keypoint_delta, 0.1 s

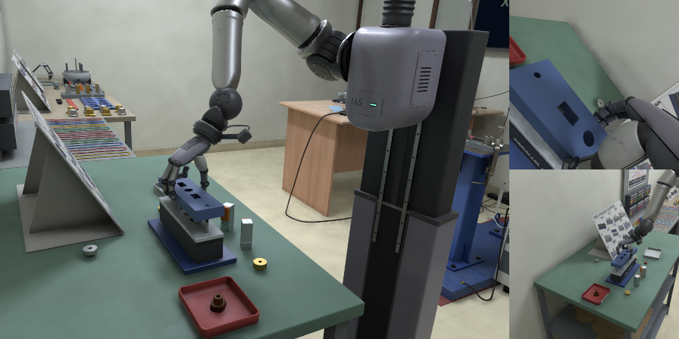R -123 316 805, 3 100 -1, -85 2 -53, 54, tips 16 6 105, 18 72 105, 3 72 105, -8 34 56. Base. Camera 436, 2 31 95, 100 -5 0

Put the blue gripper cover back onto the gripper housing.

R501502500486500493512500509t501526497i500487499m501489498r500500500 B500500500
